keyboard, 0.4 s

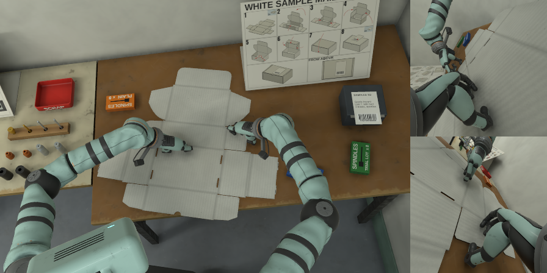R 12 1189 557, -9 99 5, -85 -10 51, 25, tips 13 13 90, 13 65 91, 5 37 62. L -195 1189 518, 2 99 14, -100 2 -1, 25, tips 13 -13 90, 13 -65 91, 5 -36 62. Base. Camera 1189, -8 90 43, 100 9 0

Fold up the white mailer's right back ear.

R> a7 r1 w1 i2 j3 x1 L> z4 index 0 -1 0
